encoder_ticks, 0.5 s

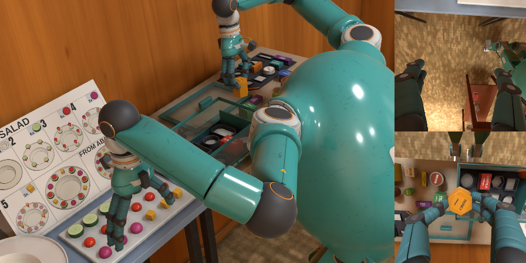R joints 118 51 -66 112 117 -97 -5, 355 -46 201, -14 0 -99, -10 100 1, 37, tips 0 -27 145, 12 27 146, -12 27 146. L joints -65 63 107 111 -69 115 -101, 105 577 254, -1 0 -100, -1 -100 0, 126, tips 0 75 145, 12 -74 147, -12 -74 147. Torso joints 431. Base. Camera -556 1028 960, 60 -58 -55, -74 -66 -12
3392,2624,1303,3323,3384,939,1997,37,0,-27,145,12,27,146,-12,27,146,1306,2765,3262,3313,1263,3358,899,126,0,75,145,12,-74,147,-12,-74,147,431,0,0,2048

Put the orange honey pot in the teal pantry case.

3423,2382,1265,3186,3320,963,1891,22,0,-11,140,12,14,143,-12,15,143,1306,2764,3261,3313,1263,3357,900,126,0,75,145,12,-74,147,-12,-74,147,432,0,0,2048
